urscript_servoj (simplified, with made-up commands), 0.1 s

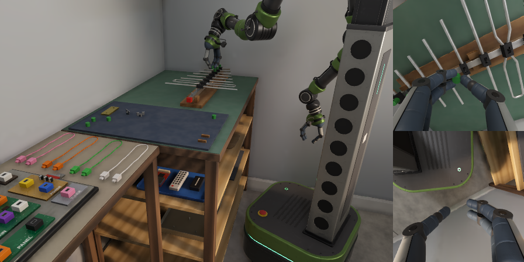R joints 0 -22 57 0 -69 0, 103 -222 554, 12 0 -99, 99 0 12, 30, tips 0 -24 146, 12 23 147, -12 23 147. L joints -29 27 71 -40 -109 -79, 573 28 915, 0 1 -100, 15 99 0, 5, tips 0 11 145, 12 -11 145, -12 -11 147. Torso joints 705. Base. Camera -360 1245 1260, 59 -69 -42, -76 -65 0
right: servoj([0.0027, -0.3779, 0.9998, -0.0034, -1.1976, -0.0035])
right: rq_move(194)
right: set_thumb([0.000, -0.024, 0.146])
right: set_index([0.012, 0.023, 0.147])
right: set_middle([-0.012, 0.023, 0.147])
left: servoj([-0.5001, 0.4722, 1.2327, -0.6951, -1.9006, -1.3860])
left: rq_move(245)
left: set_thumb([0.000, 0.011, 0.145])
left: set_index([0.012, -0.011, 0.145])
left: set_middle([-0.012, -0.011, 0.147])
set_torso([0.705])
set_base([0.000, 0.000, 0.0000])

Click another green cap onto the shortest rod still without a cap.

right: servoj([0.0009, -0.3790, 1.0013, -0.0022, -1.1974, -0.0025])
left: servoj([-0.5299, 0.5644, 1.0637, -0.6759, -1.8429, -1.3199])
left: rq_move(255)
left: set_thumb([0.000, 0.003, 0.142])
left: set_index([0.012, -0.005, 0.143])
left: set_middle([-0.012, -0.004, 0.144])
set_base([0.000, 0.000, -0.0001])
